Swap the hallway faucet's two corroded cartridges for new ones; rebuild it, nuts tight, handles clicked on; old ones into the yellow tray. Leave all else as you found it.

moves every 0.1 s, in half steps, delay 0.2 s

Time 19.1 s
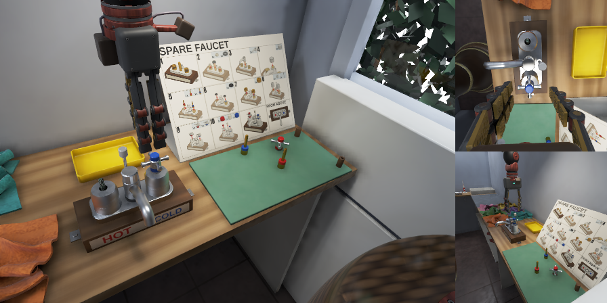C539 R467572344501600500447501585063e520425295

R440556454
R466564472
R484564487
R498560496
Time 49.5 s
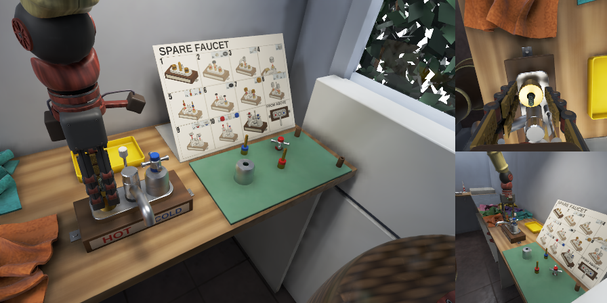C539 R454597334500600500473500596046e504442297

R501496498500606500500
R501496498500570500500
R503496500499520502500
R504496498499460502500
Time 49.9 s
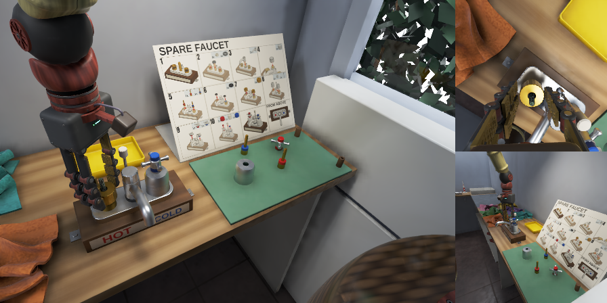C539 R453597334501600500538500592043e504442297

R504496495500412500500
R504496495501390498500
R503496497501386498500
R504498498500384500490
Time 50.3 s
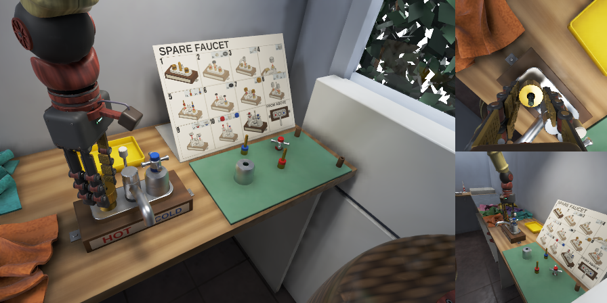C539 R453597334500600500504500600040e504442297

R504498498500384500510
R504498498500386500507
R504498498501394498500
R503498500501432498500
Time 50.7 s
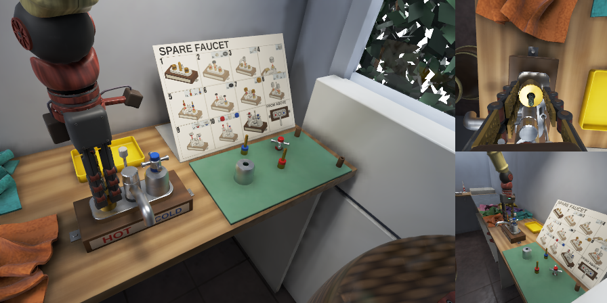C539 R453597334500600500423500564039e504442297

R501496498500480500500
R501494498502540501500
R503494497502586501500
R503496497499610502500
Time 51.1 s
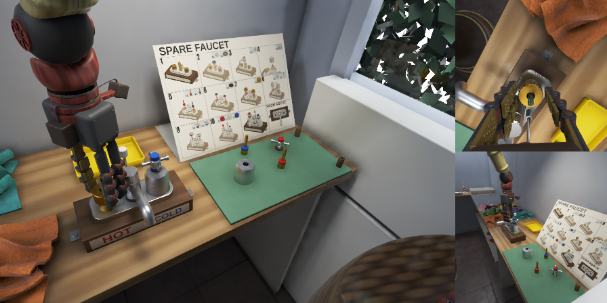C539 R453597334500600500412500548046e504442297

R503496500499614502500
R503498500500614500500
R503496500500614500486
R501496498500614500500
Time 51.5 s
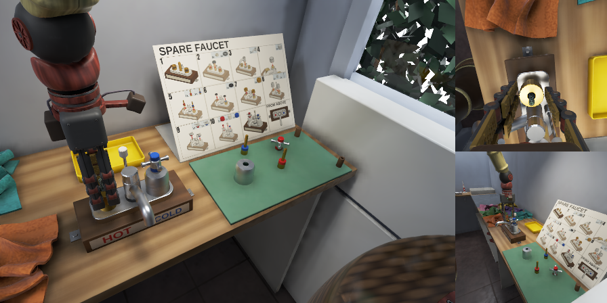C539 R454597334500600500473500596046e504442297

R501496498500608500500
R503496497500570500500
R504496498502520501500
R504496495500458500500
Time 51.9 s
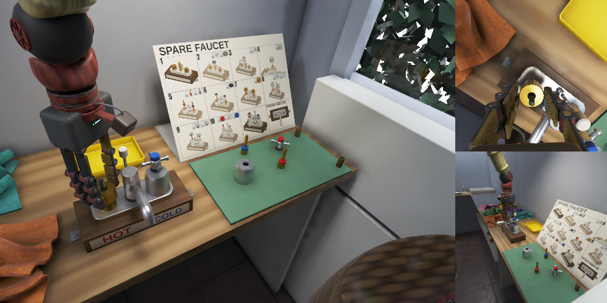C539 R453597334501600500539500592041e504442297

R504496495500412500500
R504496495500390500500
R504496498500384500490
R504496498501384498500
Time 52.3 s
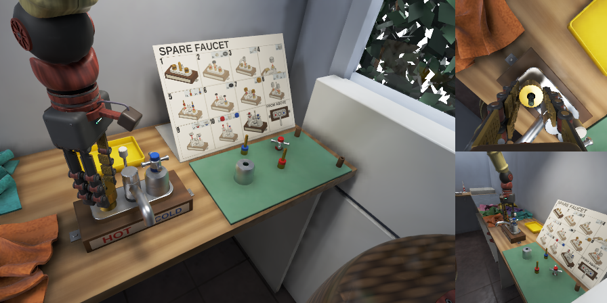C539 R453597334500600500495500600039e505442297

R504496498501384498510
R504496498501384498506
R503496500501392498500
R503496500501432498500
